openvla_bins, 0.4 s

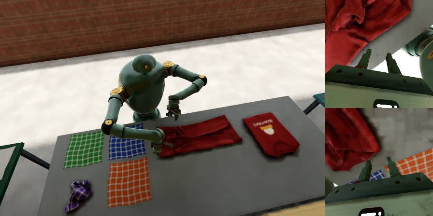R -26 296 1100, 3 63 78, -8 78 -62, 43. L 91 73 1267, 5 61 79, -68 -56 47, 44. Base. Camera 1955, -4 -62 -78

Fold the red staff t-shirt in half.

133 134 147 129 161 168 100 84 154 133 128 116 114 101 128 128 128
